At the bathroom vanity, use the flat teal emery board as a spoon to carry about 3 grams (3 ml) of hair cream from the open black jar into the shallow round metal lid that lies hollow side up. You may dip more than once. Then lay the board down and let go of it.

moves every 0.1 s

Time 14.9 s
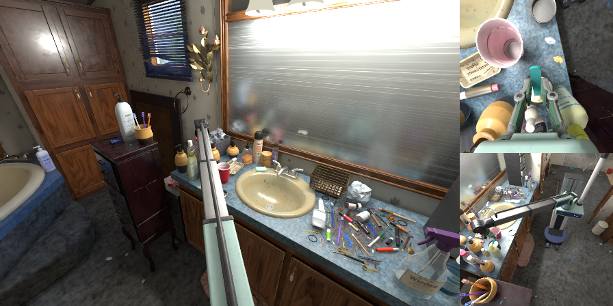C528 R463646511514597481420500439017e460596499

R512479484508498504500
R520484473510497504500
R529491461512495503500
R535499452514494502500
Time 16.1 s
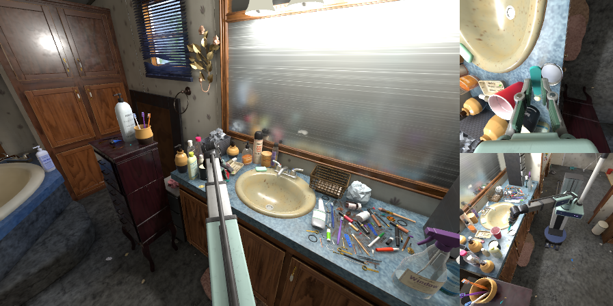C528 R492655464529592525446538425017e480605429

R522525462507490487500
R516518473505493491500
R508509485
R504504494501499498500
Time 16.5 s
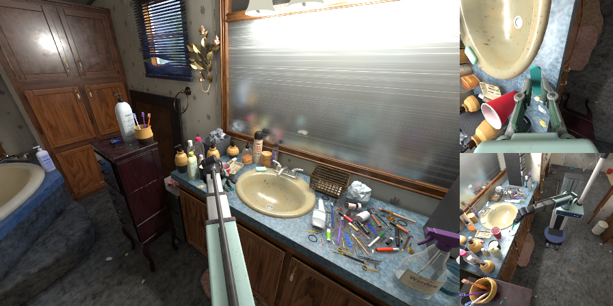C528 R498661455536587533456547423017e482614412

hold
hold
hold
hold
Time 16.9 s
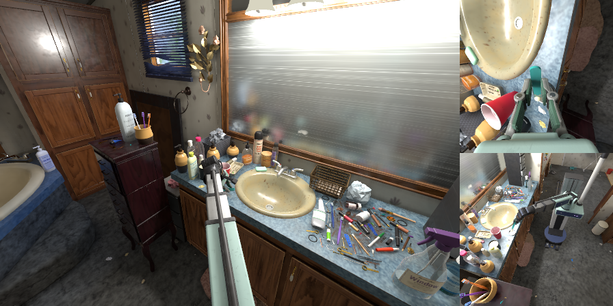C528 R498661455536587533456547423017e482615412

hold
hold
hold
hold
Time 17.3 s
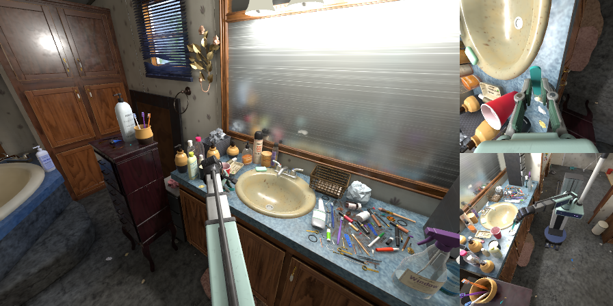C528 R498661455536587533456547423017e482615412

R500500500501498498500
R499501500503497496500
R499504499505494492500
R498506499507492489500
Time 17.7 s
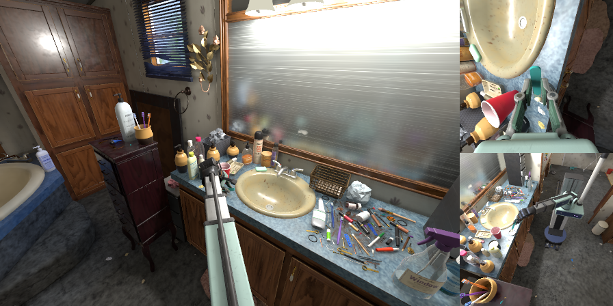C528 R498662455539584538462552423017e481616410

R498507499509490486500
R498506499510489485500
R498506499510489485500
R499506499510489485500
